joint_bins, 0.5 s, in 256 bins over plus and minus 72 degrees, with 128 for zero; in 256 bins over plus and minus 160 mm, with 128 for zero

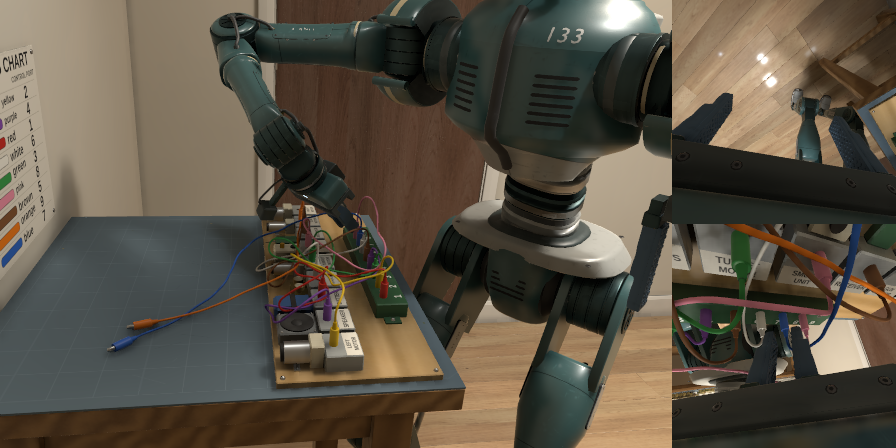R joints 90 62 -118 128 -67 83 -114, 189 -226 85, -66 8 -74, -13 -99 0, 17. L joints 99 74 -86 117 -82 100 -137, 379 334 227, 0 0 -100, 0 -100 0, 110. Torso joints 389. Base. Camera 862 368 444, -68 -63 -37, -69 72 5

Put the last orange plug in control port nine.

150 120 137 121 111 138 148 71 128 128 128 128 128 128 128 255 129 128 128 128
